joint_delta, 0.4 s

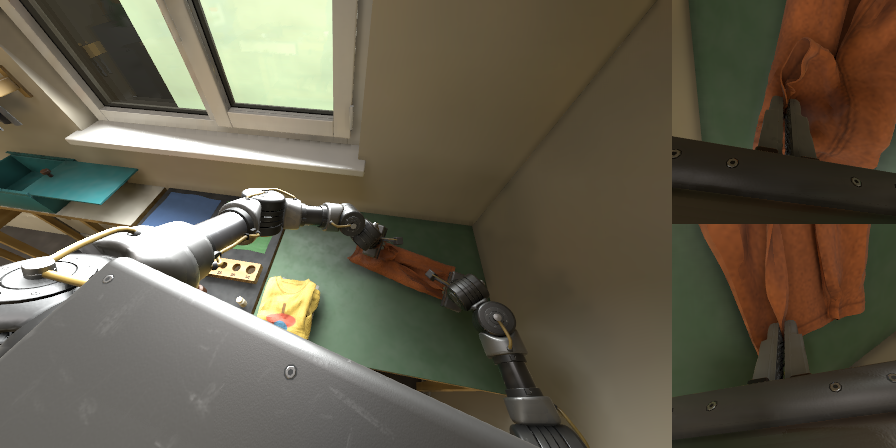R joints 11 17 -26 92 -23 -74 -38, 522 -221 30, 40 -6 -91, 91 -2 40, 4. L joints 55 15 -90 73 -33 -38 28, 600 36 57, 47 -25 -85, -87 1 -49, 5. Torso joints 900. Base. Head 22 53. Camera 119 27 787, 56 23 -80, 37 -93 0

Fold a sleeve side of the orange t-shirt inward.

R502515472496526521506502 L488496481481551506471502 B500500500 E499500
